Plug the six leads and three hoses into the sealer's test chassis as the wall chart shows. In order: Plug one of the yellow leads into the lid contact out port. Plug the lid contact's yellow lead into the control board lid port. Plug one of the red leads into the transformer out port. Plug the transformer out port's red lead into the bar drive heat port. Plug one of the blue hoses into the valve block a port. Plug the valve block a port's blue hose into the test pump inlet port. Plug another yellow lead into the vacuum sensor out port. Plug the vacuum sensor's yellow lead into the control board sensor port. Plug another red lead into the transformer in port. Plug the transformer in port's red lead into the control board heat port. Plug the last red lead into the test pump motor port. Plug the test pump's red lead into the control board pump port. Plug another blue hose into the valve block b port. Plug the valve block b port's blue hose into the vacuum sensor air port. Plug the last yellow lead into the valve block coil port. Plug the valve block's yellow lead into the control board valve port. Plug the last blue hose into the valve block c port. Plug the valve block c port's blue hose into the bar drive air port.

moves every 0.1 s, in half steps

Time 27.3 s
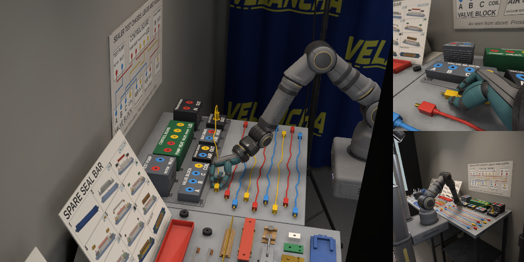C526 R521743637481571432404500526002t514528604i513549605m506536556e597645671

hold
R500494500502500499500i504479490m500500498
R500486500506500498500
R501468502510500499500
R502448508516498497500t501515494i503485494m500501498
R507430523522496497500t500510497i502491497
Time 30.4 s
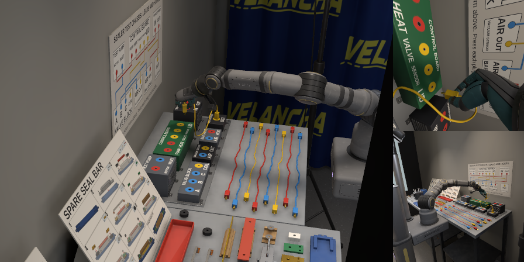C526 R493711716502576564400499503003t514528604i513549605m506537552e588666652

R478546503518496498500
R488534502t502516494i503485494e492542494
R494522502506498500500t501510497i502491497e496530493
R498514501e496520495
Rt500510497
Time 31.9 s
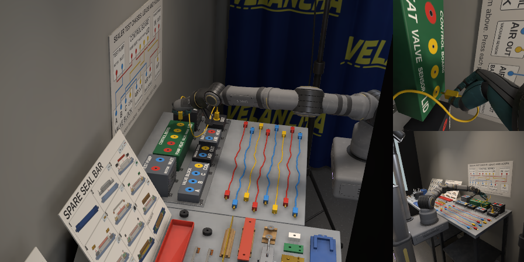C526 R491718717494569572401490501004t514528604i513550605m506537552e587673647

R503500501
R501498502501500502500
hold
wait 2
R501504502
R503510501
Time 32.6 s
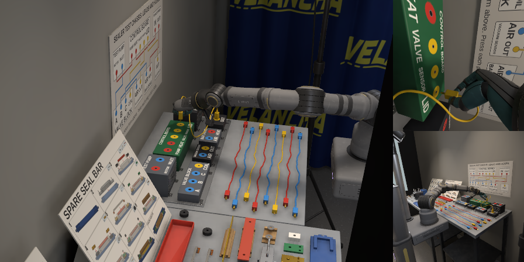C526 R491718717493569572401488501004t514528604i513550605m506537552e588673647

R503512501
R503512501
R500510500
R500510500
R500510500
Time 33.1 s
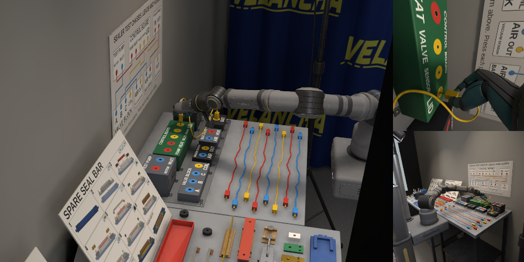C526 R491720717493569572401488501004t514528604i513550605m506537552e587674646

R501508502
R501506502
hold
hold
hold
R503508501t502512497i502488496
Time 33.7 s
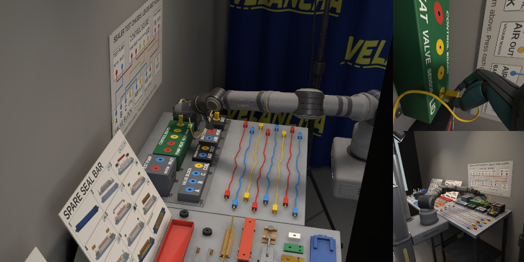C526 R491721717493569572401488501004t513528604i513550605m506537552e587674646

R503516503t503518494i503482493
R505522503t503522491i504477490
R505526503t504525489i505474487
R503526503t504528486i505471484
R501526504t505530484i507468481
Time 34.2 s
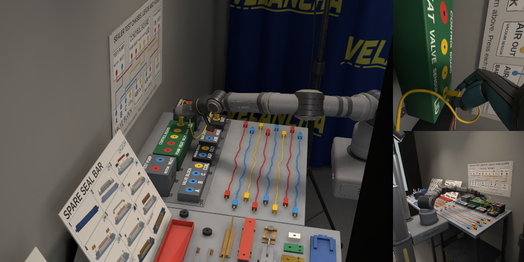C526 R492723717492569572401488501002t512530604i513551605m506537552e587675646

R501520504t507531483i507467480
R504518505t508530484
R505518503t509529484
R504512501
hold
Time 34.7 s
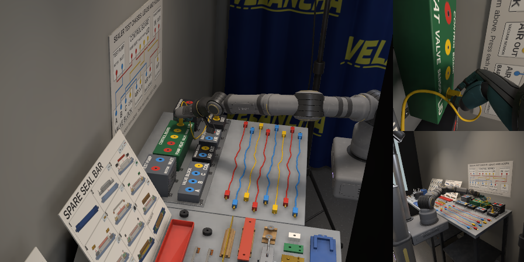C526 R492725717492569572401487501001t511531603i513551606m506537552e587676646

R501510504
hold
hold
hold
R499506504
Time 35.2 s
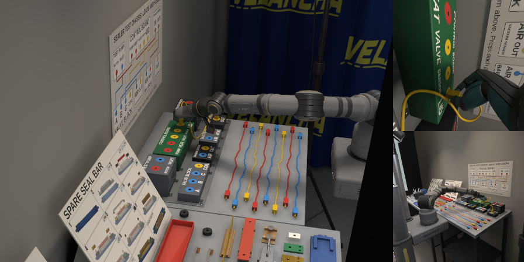C526 R492725717492569572401488501001t511531603i513551606m506537552e587676646

R497502503t506522490i505473487
R497500503t502508497i501490497
R497498503t499500500i500501500
R497498503t500499500i500502500
Rt500499500i500502500
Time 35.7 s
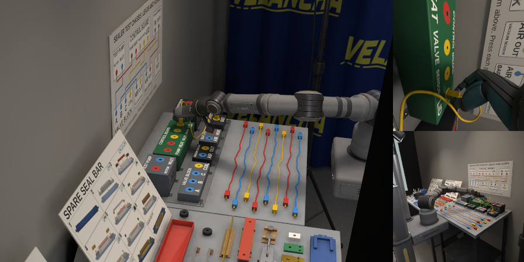C526 R491724717493569572401488501005t511528604i513553606m506537552e587676646

Rt501499500i500502500
Rt501496500i500504500m500500501
Rt501495500m500500502
Rt501494500m500498506
Rt501497501m500498507
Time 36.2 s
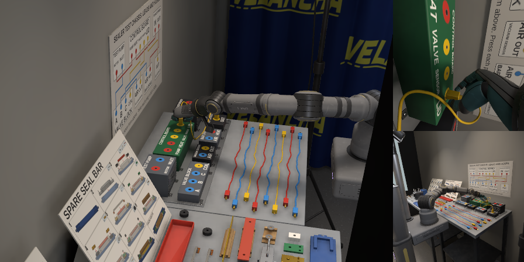C526 R491724717493569572401488501012t512522604i513557606m506536556e587676646

Rm500499506
Ri500499500m499501504
R501494496t500501500m499501503
R503488489
R504474473
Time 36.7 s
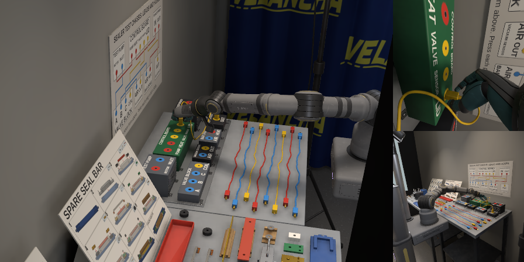C526 R491723716493569572401488501012t513522605i513557606m505536562e587676646

R506460460
R509442444e522476457
R515432436e528468451
R528434449500502500500e533462452
R543446471500504500500e535452459
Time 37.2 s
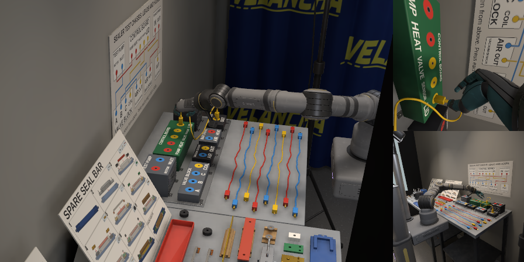C526 R494713706493569572401488501012t513522605i513557606m505536562e591671638

R568470508499506498500e535442472
R587490541499508496500
R604510567498508494500
R613524583498508494500
R617532588498508494500
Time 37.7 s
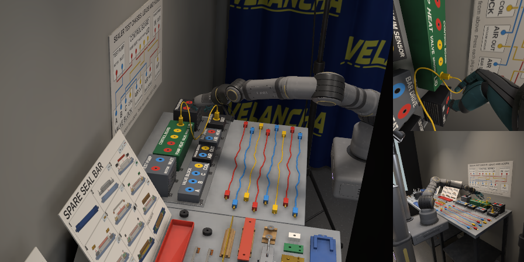C526 R511712715497569572401490506012t513522605i513557606m505536562e598658636

R620534592498508494500
R620534592498510494500
R620534592498508494500
R617536588498508494500
R611536584498508494500
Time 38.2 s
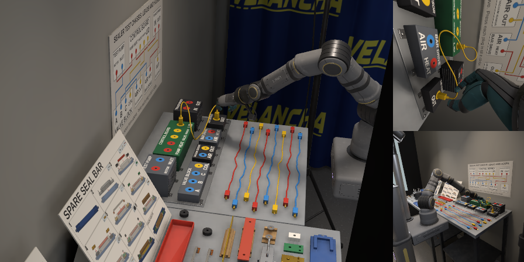C526 R534719732503570571401493511012t513522605i513557606m505536562e604640653

R600542577498508494500
R592550569498510492500
R576558560498510492500e499496570
R562562549498510492500e492506561
R545554534498508494500e489510550
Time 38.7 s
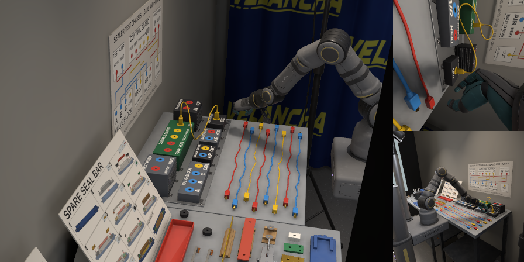C526 R550729744511571570402498517012t513522605i513557606m505536562e606636668

R528540522499506496500e490512533
R515524514e493508517
R509514508
hold
hold
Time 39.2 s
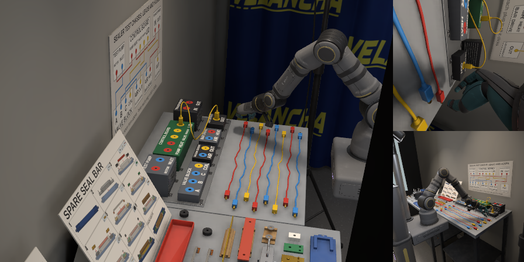C526 R553733746513571570402499519012t513522605i513557606m505536562e605638673

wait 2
R499508504
R501516508
R502530514499502498500
R504538518
R504542518
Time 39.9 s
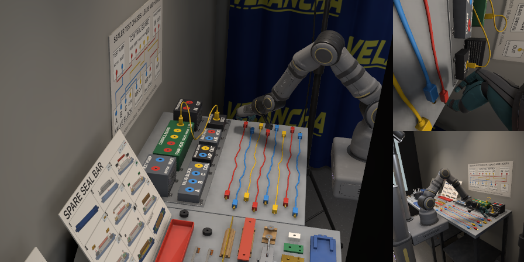C526 R553737748514571569402500520012t513522605i513557606m505536562e603640675

R503538516t500503500i500496500
R501530510t500505500i500494500
R502520508t500505500i500494500
Rt500505500i500493500
Rt500503500
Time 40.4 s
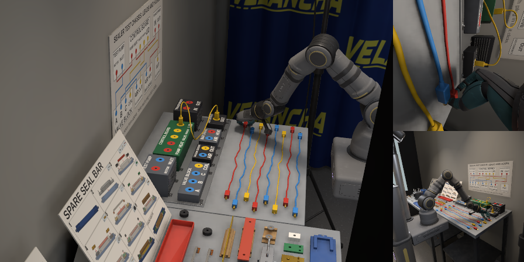C526 R553742750514571569402500520005t513526605i513551606m505536562e600643678

R501502502t501508498i502490497m500500499
Rt502516494i503482492m500500497
Rt503523490i505477488
hold
Rt503524490i505477489m500500497
hold
R500496500498500501500t503523491
R500490500m500500497
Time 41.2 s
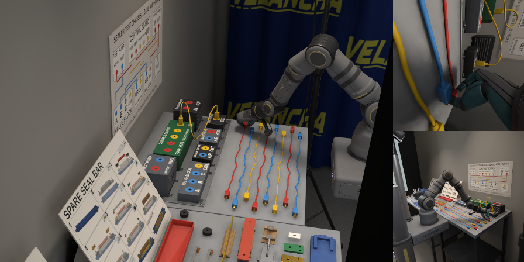C526 R553742750514571569402500520003t513528604i513549605m505537558e600643678

R500478500494502502500
R499464503491504505500e534470514
R493446504484506509500m500500498e547460523
R487434506477508514500e559454525
R478426509470512518500e558458523
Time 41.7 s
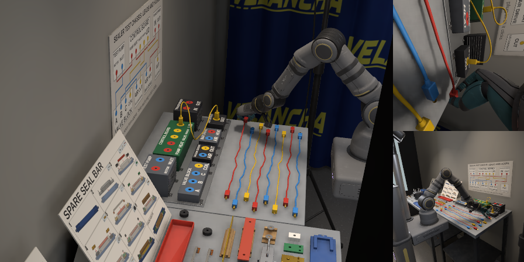C526 R553736750513576564403498523003t513527604i513549605m505537554e606638680

R470424510465514522500m500501498e553466521
R464426512461516523500e543474518
R459426511460516526500
R458426512458516526500
R455428510456516527500
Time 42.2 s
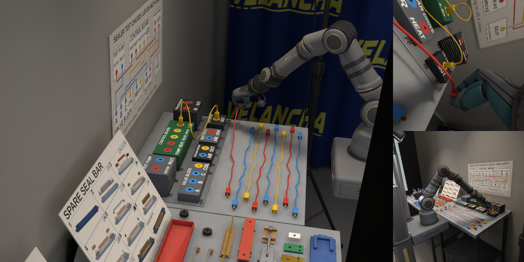C526 R546723751506590543406491534003t513527604i513549605m505538553e614633683

R456428512456516527500
R453432511456516527500
R449440512458516526500
R445450511458516526500e486516521
R439460513458518526500e479524528
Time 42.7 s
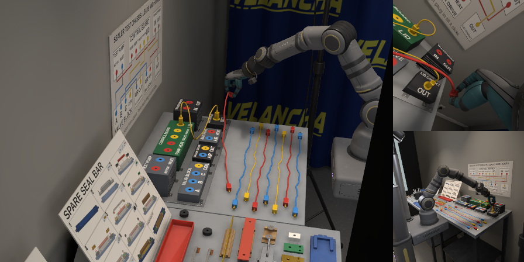C526 R537711752493599516413486547003t512527604i513549605m505538553e613634684

R433470515458518526500e476532535
R430478516458518526500
R427484515458516526500
R425486516458516526500
R425488516458516526500
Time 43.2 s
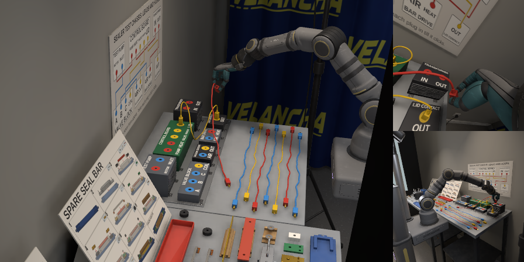C526 R523706754477597490421488560003t512527604i513549605m505538553e607641691

R423488516458518526500
R425488516459518528500
R427490513459518528500
R429494514461516527500
R437504512462516525500
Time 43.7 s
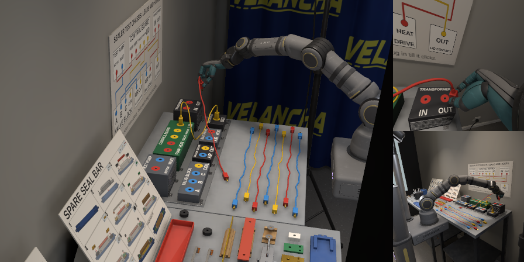C526 R509704756459586469430493571003t512527604i513549605m505538553e601654699

R445520511465514522500
R458534507470512518500
R471544507478510516500
R482544504483508512500
R490534503
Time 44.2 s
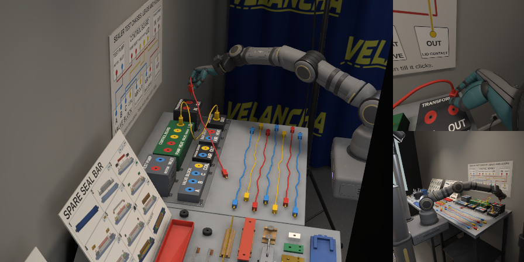C526 R500709758447573457437500577003t512527604i513549605m505538553e599666704

R494524502493502504500
R496514501497502503500
R498508501
hold
hold
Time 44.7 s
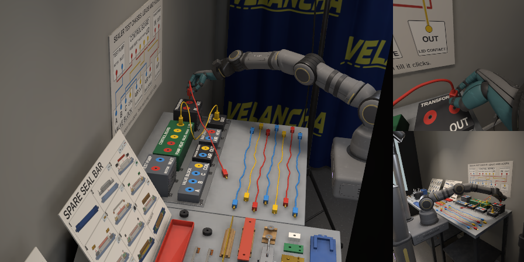C526 R499713758445571456438500578003t512527604i513549605m505538553e598668705

hold
hold
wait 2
R501498497
hold
Rt504524490i504478490
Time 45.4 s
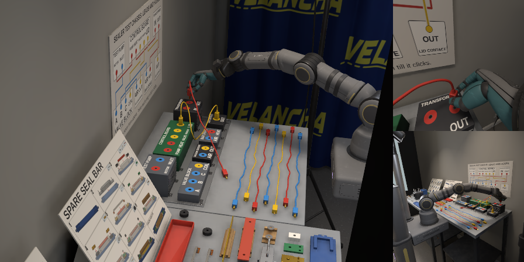C526 R499713758445571456438500578003t512527604i513549605m505538553e598668705

hold
R500500500
hold
hold
hold
hold
